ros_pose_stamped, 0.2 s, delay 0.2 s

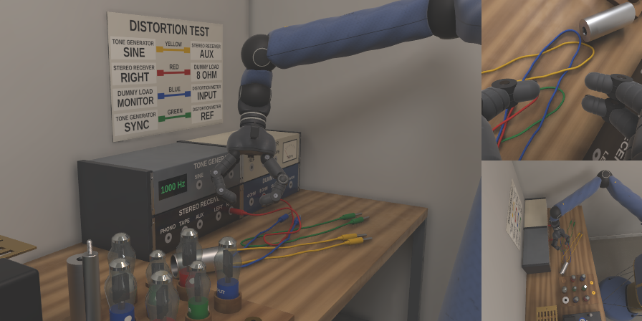R 753 -218 100, -31 39 -87, 71 70 6, 50, tips 0 -37 160, 15 35 162, -15 36 162. Base. Camera -6 529 403, 71 -68 -19, -69 -72 0
pose: {position: {x: 0.7532, y: -0.2177, z: 0.0999}, orientation: {x: -0.365, y: -0.895, z: -0.125, w: 0.224}}
gripper: {position: 0.0503}
thumb: {thumb_x: 0.0000, thumb_y: -0.0371, thumb_z: 0.1599}
index: {index_x: 0.0152, index_y: 0.0355, index_z: 0.1616}
middle: {middle_x: -0.0152, middle_y: 0.0359, middle_z: 0.1615}
base: {forward: 0.0000, left: 0.0000, turn_left: 0.000}

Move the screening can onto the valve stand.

pose: {position: {x: 0.7259, y: -0.1700, z: 0.0908}, orientation: {x: -0.539, y: -0.747, z: -0.272, w: 0.278}}
gripper: {position: 0.0505}
thumb: {thumb_x: 0.0000, thumb_y: -0.0378, thumb_z: 0.1605}
index: {index_x: 0.0152, index_y: 0.0359, index_z: 0.1616}
middle: {middle_x: -0.0152, middle_y: 0.0356, middle_z: 0.1614}
base: {forward: 0.0001, left: 0.0001, turn_left: 0.000}
